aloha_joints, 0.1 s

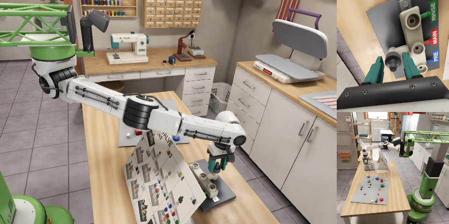R joints 53 92 -113 50 -73 74 84, 903 -276 77, 0 0 -100, -100 -1 0, 45. Torso joints 465. Base. Camera 466 -865 769, 28 80 -53, 95 -29 7
[0.918, 1.604, -1.977, 0.870, -1.276, 1.287, 1.461, 0.48, 0.465, 0.000, 0.000, 0.000]

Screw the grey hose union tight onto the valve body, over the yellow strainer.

[0.923, 1.593, -1.950, 0.871, -1.304, 1.299, 0.941, 0.48, 0.465, 0.000, 0.000, 0.000]
